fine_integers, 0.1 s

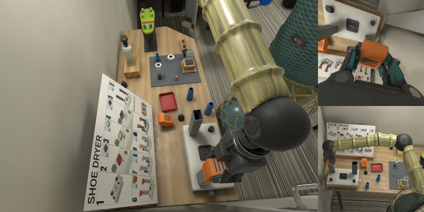R 723 295 281, 16 7 -98, 30 95 12, 51. Base. Camera 878 317 754, -13 -49 -86, -93 36 -7
72319,29533,28051,4697,29490,1400,5083,0,0,0

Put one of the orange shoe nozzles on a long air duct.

73075,29847,27830,4902,30726,391,3722,-4,0,-4
